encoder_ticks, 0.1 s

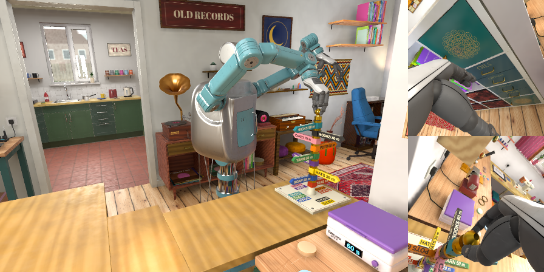R joints 137 14 -118 90 97 -91 112, 512 -123 385, 1 0 -100, 67 -74 0, 13, tips 15 27 124, 15 64 125, 7 44 63. L joints 125 48 -77 101 87 -99 52, 468 229 495, 0 0 -100, -100 0 0, 96, tips 15 12 123, 21 -106 124, 4 -106 125. Torso joints 384. Base. Camera 716 -1180 559, -58 77 -26, 80 59 -3
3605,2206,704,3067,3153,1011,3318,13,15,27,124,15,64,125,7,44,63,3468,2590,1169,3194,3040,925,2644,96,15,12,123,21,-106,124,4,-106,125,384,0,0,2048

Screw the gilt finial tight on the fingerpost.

3582,2118,674,2926,3243,900,3458,0,16,32,122,16,60,123,7,44,64,3468,2590,1168,3194,3040,925,2645,96,15,12,123,21,-106,124,4,-106,125,384,0,0,2048
